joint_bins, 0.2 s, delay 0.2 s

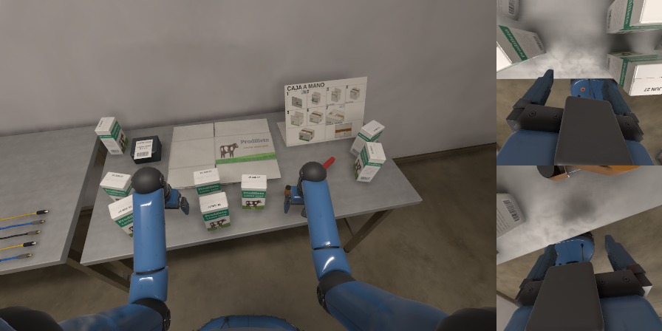R joints -3 14 89 0 -103 3, 521 -194 94, 0 0 -100, 0 -100 0, 94. L joints 7 6 113 0 -110 -7, 479 264 166, 15 2 -99, 0 -100 -2, 94. Torso joints 741. Base. Head 0 52. Camera 104 2 881, 62 0 -78, 0 -100 0

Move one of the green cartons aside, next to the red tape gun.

113 137 134 126 120 82 244 129 128 128 128 128 127 255 128 128 128 128 128 128
